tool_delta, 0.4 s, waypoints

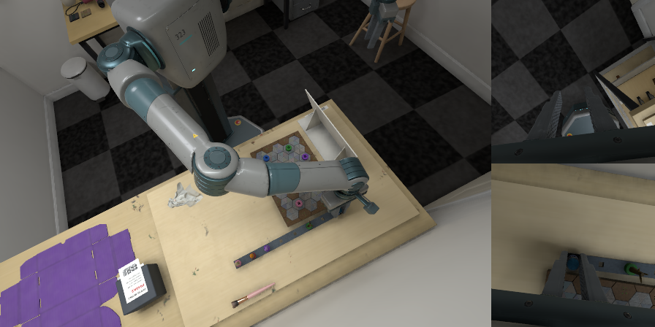R 212 822 144, 9 98 -19, -90 0 -43, 21. L 417 724 825, 0 100 -1, 1 -1 -100, 42. Base. Camera 1700, -13 91 38, 99 14 0

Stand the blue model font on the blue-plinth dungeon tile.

R473518418499500509479 L500500500 B500500500
